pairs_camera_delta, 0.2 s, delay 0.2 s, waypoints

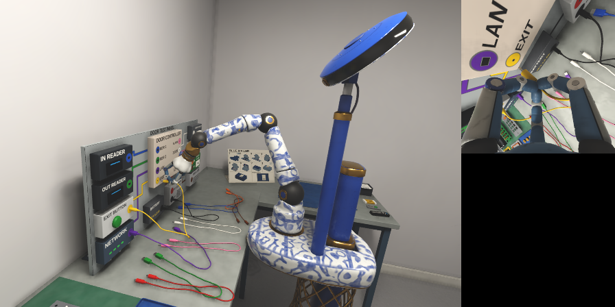R -283 135 1139, -58 77 27, 80 60 0, 0, tips 0 -8 130, 8 1 134, -8 1 134. Base. Camera 663, 8 -97 -24

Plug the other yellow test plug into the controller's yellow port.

position x=+0 y=+0 z=+0 rotation rx=-0.3 ry=-0.2 rz=+0.0 grip=+11 thumb thumb_x=+0 thumb_y=+12 thumb_z=-8 index index_x=-25 index_y=-11 index_z=-24 middle middle_x=+25 middle_y=-11 middle_z=-24 | base forward=+0 left=+0 turn_left=+0.0
